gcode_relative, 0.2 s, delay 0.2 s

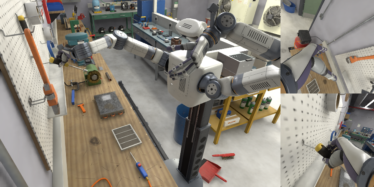R 723 -344 1465, 50 -38 -78, -2 -90 43, 22, tips 14 28 123, 22 66 126, 3 64 125, -13 60 121, -27 59 109. L 406 244 1623, 71 -61 -36, -45 -78 43, 96, tips 15 12 123, 21 -106 124, 4 -106 125, -13 -107 122, -28 -104 102. Base. Camera 811 735 1891, -41 -73 -55, -87 50 -1

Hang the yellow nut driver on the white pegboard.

T1 G91 G1 X1.1 Y0.8 Z-1.0 A-0.5 B-0.5 C-0.3 S6.5
T1 M100 (index) 0.7 2.5 1.7
T1 M100 (middle) 0.0 -1.0 -0.9
